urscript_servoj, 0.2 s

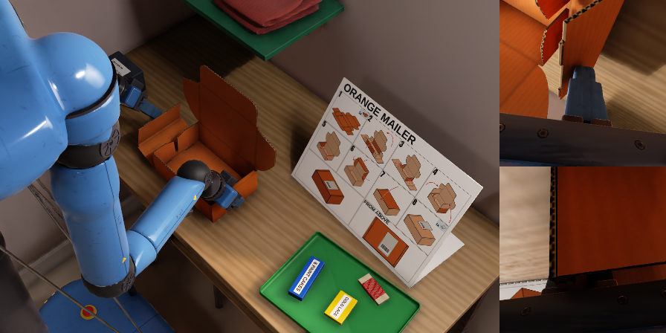R joints -20 -11 95 -13 -55 24, 456 -119 25, 52 0 -86, -1 100 -1, 13. L joints 10 -16 110 29 -66 -7, 450 185 102, 53 -35 -77, -2 91 -42, 0. Torso joints 734. Base. Camera -182 -870 1381, 42 46 -78, 74 -68 0
servoj([-0.3544, -0.1940, 1.6646, -0.2183, -0.9668, 0.4197]) # right
rq_move(219) # right
servoj([0.1825, -0.2767, 1.9176, 0.4991, -1.1514, -0.1306]) # left
rq_move(255) # left
set_torso([0.734])
set_base([0.000, 0.000, 0.0000])

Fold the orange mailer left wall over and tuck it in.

servoj([-0.3589, -0.1965, 1.6564, -0.2280, -0.9420, 0.4320]) # right
rq_move(230) # right
servoj([0.1158, -0.2839, 1.9159, 0.4768, -1.1075, -0.0725]) # left
rq_move(146) # left
set_base([0.000, 0.000, -0.0005])
